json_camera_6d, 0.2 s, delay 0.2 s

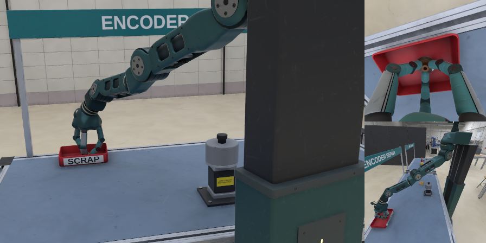R -326 106 1401, -6 95 32, 85 21 -48, 18, tips 0 -17 151, 14 8 152, -16 9 151. Base. Camera 476, -1 -97 -25
{"arm": {"position": [-0.326, 0.106, 1.401], "rotation": [0.521, -0.241, 0.819, 0.852, 0.214, -0.478], "gripper": 0.018, "thumb": [0.000, -0.017, 0.151], "index": [0.014, 0.008, 0.152], "middle": [-0.016, 0.009, 0.151]}, "base": [0.000, 0.000, 0.000]}

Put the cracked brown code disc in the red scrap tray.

{"arm": {"position": [-0.326, 0.106, 1.401], "rotation": [0.521, -0.241, 0.819, 0.852, 0.214, -0.479], "gripper": 0.029, "thumb": [0.000, -0.023, 0.152], "index": [0.020, 0.011, 0.152], "middle": [-0.020, 0.012, 0.152]}, "base": [0.000, 0.000, 0.000]}
